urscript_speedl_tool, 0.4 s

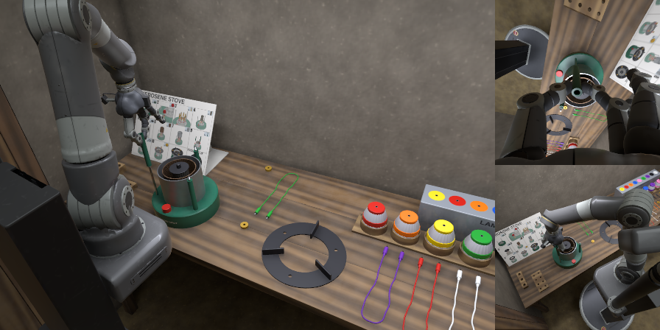R -411 646 1103, 0 100 3, 23 -3 97, 11, tips 0 -20 175, 30 95 176, 0 15 177, -30 108 170. Base. Camera 1764, -5 58 81, 100 8 0

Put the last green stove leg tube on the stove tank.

speedl(in_tool([0.000, -0.002, 0.116, 0.00, 0.00, 0.00]), a=5)
rq_move(255)
set_thumb([0.000, 0.000, 0.000])
set_index([0.000, 0.000, 0.000])
set_middle([0.000, 0.000, 0.000])
set_ring([0.000, 0.000, 0.000])
set_base([0.000, 0.000, 0.000])
